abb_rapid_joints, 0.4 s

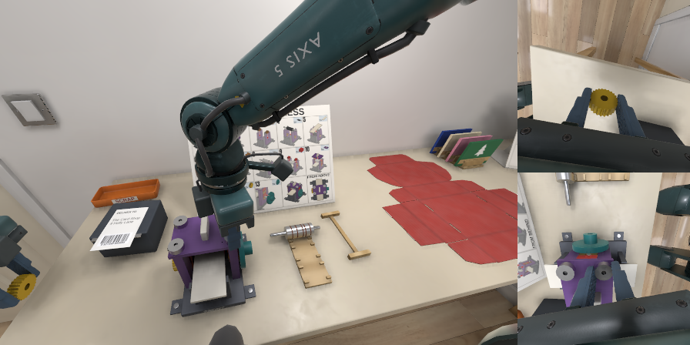R joints 149 1 -130 110 -30 53 139, 335 6 1021, 0 0 -100, -96 -26 0, 24. L joints 130 89 -125 124 93 -93 -52, 333 383 951, 1 0 -100, 100 5 1, 37. Torso joints 360. Base. Head -8 35. Camera 117 -12 1305, 81 -11 -57, -14 -99 0
T_ROB_R: MoveAbsJ [149.4,0.6,-129.7,110.5,-29.7,53.1,139.4], vmax, fine, tool0;
T_ROB_R: g_MoveTo 24.5;
T_ROB_L: MoveAbsJ [129.6,89.1,-125.0,124.0,92.9,-92.9,-52.2], vmax, fine, tool0;
T_ROB_L: g_MoveTo 37.1;
Set_torso [359.6];
Set_base [0.0,0.0,0.0];
Set_head [-8.0,34.9];

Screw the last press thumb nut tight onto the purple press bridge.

T_ROB_R: MoveAbsJ [150.6,-0.3,-130.8,110.5,-27.6,52.3,144.2], vmax, fine, tool0;
T_ROB_R: g_MoveTo 0.3;
T_ROB_L: g_MoveTo 0.3;
Set_base [0.1,0.2,0.0];
